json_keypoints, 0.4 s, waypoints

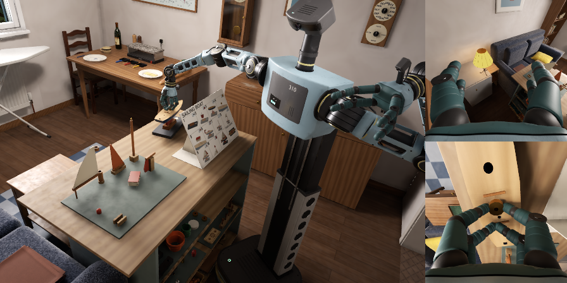R 304 -699 140, 9 5 -99, -49 87 0, 17, tips 18 -16 130, 19 17 130, -19 4 126, -19 -6 126. L 306 407 646, 94 -10 -33, -9 -100 2, 112, tips 19 66 131, 19 -66 131, -19 -66 131, -19 66 131. Base. Camera 900 751 924, -45 -71 -54, -87 49 8
{"right": {"points": [292.8, -705.2, 259.2, 312.8, -715.2, 139.8, 294.8, -682.6, 139.9], "thumb": [17.9, -16.3, 129.9], "index": [18.6, 17.1, 130.3], "middle": [-18.6, 4.3, 126.1], "ring": [-18.6, -5.7, 126.3]}, "left": {"points": [193.3, 418.2, 685.3, 300.0, 341.2, 647.7, 312.3, 472.2, 644.6], "thumb": [18.6, 66.1, 131.0], "index": [18.6, -66.1, 131.0], "middle": [-18.6, -66.1, 131.0], "ring": [-18.6, 66.1, 131.0]}, "base": [0.0, 0.0, 0.000]}

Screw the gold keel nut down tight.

{"right": {"points": [292.4, -705.7, 259.2, 308.6, -711.1, 139.8, 299.0, -689.6, 139.8], "thumb": [18.8, 6.7, 118.8], "index": [18.6, -18.8, 108.3], "middle": [-18.6, -17.7, 111.2], "ring": [-18.6, 16.9, 111.6]}, "left": {"points": [192.9, 418.7, 685.2, 299.6, 341.6, 647.8, 311.9, 472.6, 644.6]}}
